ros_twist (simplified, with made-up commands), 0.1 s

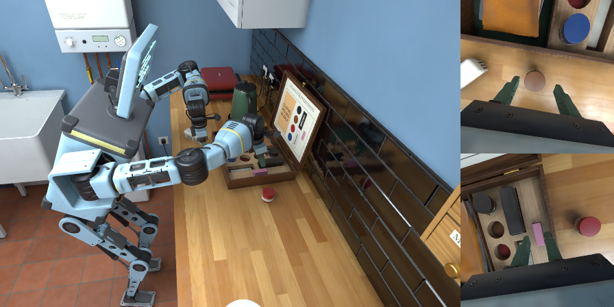R 665 2 104, 27 7 -96, 22 -98 -1, 29. L 414 131 81, 14 1 -99, 14 -99 1, 70. Base. Camera 482 -946 885, 4 79 -62, 100 -2 3

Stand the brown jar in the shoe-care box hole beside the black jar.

right_twist: {linear: {x: 0.000, y: 0.000, z: 0.000}, angular: {x: 0.00, y: 0.00, z: 0.00}}
right_gripper: {position: 0.029}
left_twist: {linear: {x: -0.001, y: -0.001, z: -0.062}, angular: {x: 0.00, y: 0.00, z: 0.00}}
left_gripper: {position: 0.070}
cmd_vel: {linear: {x: 0.000, y: 0.000}, angular: {z: 0.00}}
